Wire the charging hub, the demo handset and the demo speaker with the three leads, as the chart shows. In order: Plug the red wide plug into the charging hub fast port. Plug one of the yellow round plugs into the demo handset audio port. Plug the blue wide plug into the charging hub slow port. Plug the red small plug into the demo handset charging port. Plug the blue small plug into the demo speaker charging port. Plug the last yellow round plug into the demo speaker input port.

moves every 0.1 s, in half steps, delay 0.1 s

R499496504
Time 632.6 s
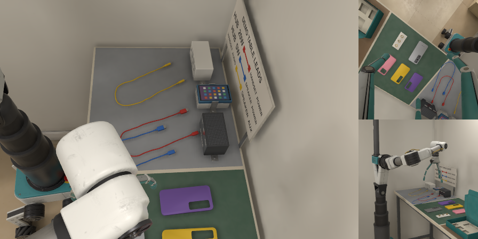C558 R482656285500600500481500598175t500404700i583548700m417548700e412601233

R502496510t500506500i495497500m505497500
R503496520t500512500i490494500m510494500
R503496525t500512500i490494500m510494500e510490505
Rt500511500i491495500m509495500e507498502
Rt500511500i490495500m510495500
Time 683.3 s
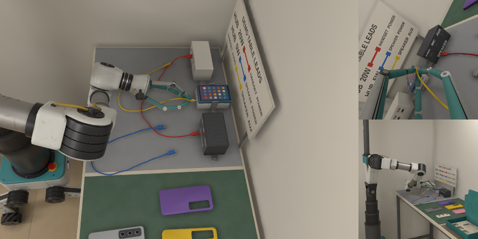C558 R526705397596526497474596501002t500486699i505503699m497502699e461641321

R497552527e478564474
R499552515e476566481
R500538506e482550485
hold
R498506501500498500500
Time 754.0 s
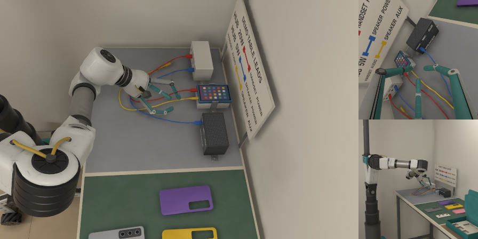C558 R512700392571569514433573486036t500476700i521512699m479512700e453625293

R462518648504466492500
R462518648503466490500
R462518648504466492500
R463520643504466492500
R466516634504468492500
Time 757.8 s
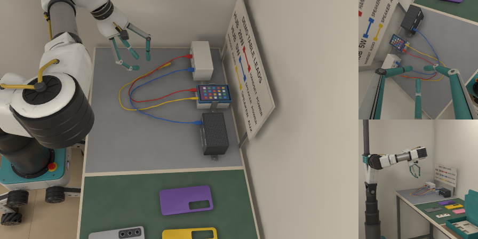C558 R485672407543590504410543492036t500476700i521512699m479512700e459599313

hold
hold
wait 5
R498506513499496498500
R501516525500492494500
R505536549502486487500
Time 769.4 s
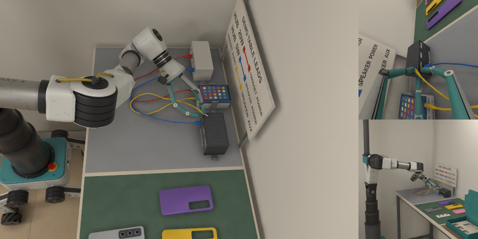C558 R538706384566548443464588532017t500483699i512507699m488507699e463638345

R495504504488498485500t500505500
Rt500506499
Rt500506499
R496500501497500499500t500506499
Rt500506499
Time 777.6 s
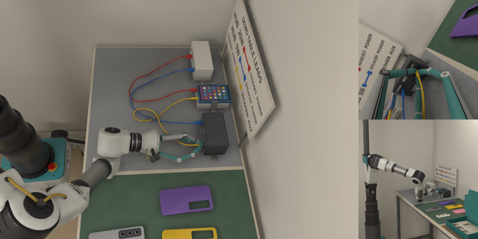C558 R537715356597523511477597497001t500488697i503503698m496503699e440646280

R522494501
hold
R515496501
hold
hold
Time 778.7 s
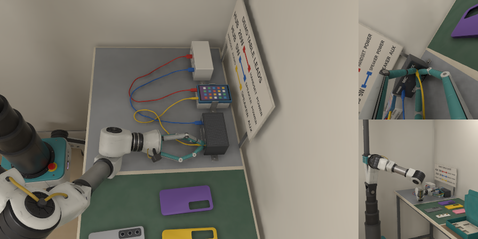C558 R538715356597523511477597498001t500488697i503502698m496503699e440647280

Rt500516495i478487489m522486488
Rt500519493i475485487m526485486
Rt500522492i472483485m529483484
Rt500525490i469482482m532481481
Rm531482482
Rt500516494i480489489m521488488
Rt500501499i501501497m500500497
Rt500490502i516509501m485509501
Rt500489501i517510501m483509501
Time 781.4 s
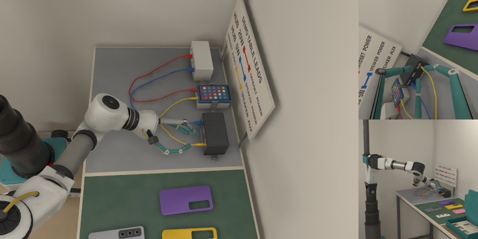C558 R524696355580559507441580495037t500475700i522512699m478512699e434622269

R431420498496498525500
R449440500497498520500
R468462501
hold
hold
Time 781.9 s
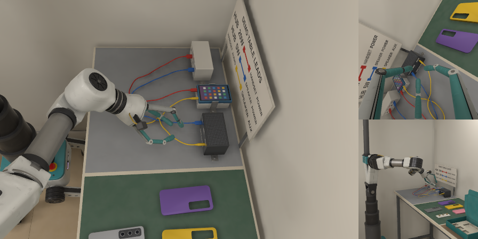C558 R513684354571570508431572493037t500475700i522512699m478512699e430615265

hold
hold
hold
hold
hold
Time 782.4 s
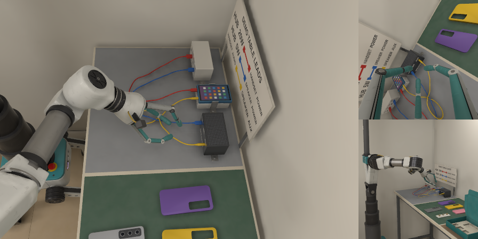C558 R512683354570571508430571492037t500475700i522512699m478512699e429614265

hold
hold
hold
hold
hold
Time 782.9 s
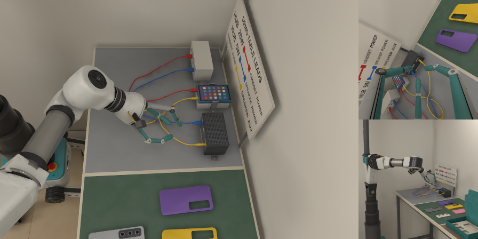C558 R512683354570571508430571492037t500475700i522512699m478512699e429614265

done
